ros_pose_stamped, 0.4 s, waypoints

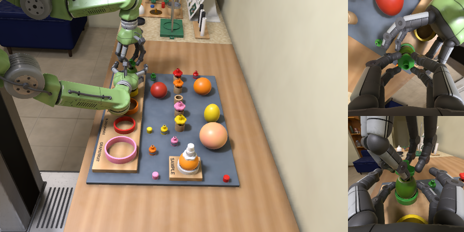R 412 206 944, 9 99 -10, 100 -9 0, 100, tips 19 -59 147, 18 58 147, -18 30 149, -18 -31 150. L 412 209 976, 1 0 -100, -80 -60 0, 19, tips 19 17 146, 18 -17 146, -18 -18 146, -18 19 146. Base. Camera 519 -843 1604, 6 76 -65, 100 -3 6
right_pose: {position: {x: 0.4121, y: 0.2055, z: 0.9437}, orientation: {x: -0.549, y: -0.501, z: -0.494, w: 0.452}}
right_gripper: {position: 0.1004}
right_thumb: {thumb_x: 0.0189, thumb_y: -0.0585, thumb_z: 0.1467}
right_index: {index_x: 0.0184, index_y: 0.0578, index_z: 0.1465}
right_middle: {middle_x: -0.0184, middle_y: 0.0301, middle_z: 0.1494}
right_ring: {ring_x: -0.0184, ring_y: -0.0309, ring_z: 0.1500}
left_pose: {position: {x: 0.4125, y: 0.2094, z: 0.9763}, orientation: {x: -0.894, y: 0.447, z: -0.004, w: 0.000}}
left_gripper: {position: 0.0188}
left_thumb: {thumb_x: 0.0188, thumb_y: 0.0173, thumb_z: 0.1462}
left_index: {index_x: 0.0184, index_y: -0.0175, index_z: 0.1464}
left_middle: {middle_x: -0.0184, middle_y: -0.0184, middle_z: 0.1461}
left_ring: {ring_x: -0.0184, ring_y: 0.0185, ring_z: 0.1464}
base: {forward: 0.0000, left: 0.0000, turn_left: 0.000}

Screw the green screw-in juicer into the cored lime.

right_pose: {position: {x: 0.4119, y: 0.2054, z: 0.9435}, orientation: {x: -0.548, y: -0.501, z: -0.494, w: 0.452}}
right_gripper: {position: 0.1008}
right_thumb: {thumb_x: 0.0188, thumb_y: -0.0583, thumb_z: 0.1468}
right_index: {index_x: 0.0184, index_y: 0.0589, index_z: 0.1464}
right_middle: {middle_x: -0.0184, middle_y: 0.0182, middle_z: 0.1473}
right_ring: {ring_x: -0.0184, ring_y: -0.0191, ring_z: 0.1477}
left_pose: {position: {x: 0.4124, y: 0.2093, z: 0.9739}, orientation: {x: -0.729, y: 0.684, z: -0.004, w: -0.001}}
left_gripper: {position: 0.0026}
left_thumb: {thumb_x: 0.0188, thumb_y: 0.0104, thumb_z: 0.1432}
left_index: {index_x: 0.0184, index_y: -0.0050, index_z: 0.1411}
left_middle: {middle_x: -0.0184, middle_y: -0.0069, middle_z: 0.1417}
left_ring: {ring_x: -0.0184, ring_y: 0.0061, ring_z: 0.1411}
